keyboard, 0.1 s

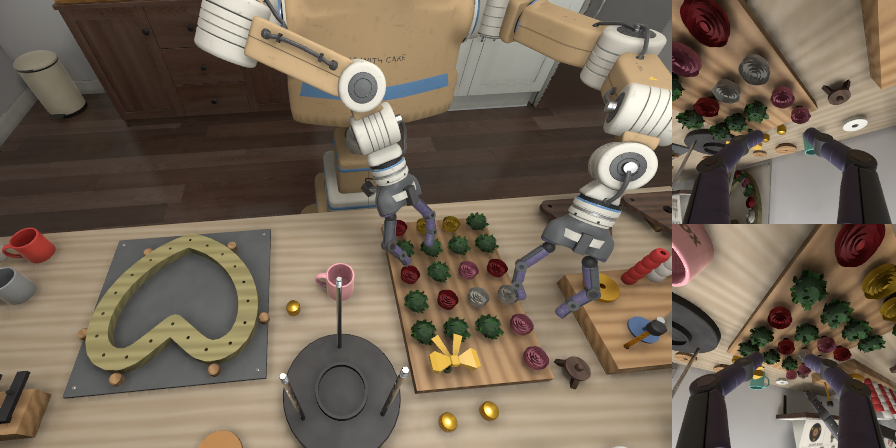R 145 533 359, 37 83 -42, 76 -1 65, 47, tips 0 -32 146, 0 31 147. L 339 534 255, -27 83 -49, 88 0 -48, 46, tips 0 32 146, 0 -31 147. Base. Camera 655, -1 79 62, 100 1 0

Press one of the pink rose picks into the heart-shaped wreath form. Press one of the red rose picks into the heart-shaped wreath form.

R> d1 r1 w1 L> d1 r1 w1 B 1 -1 -0.1
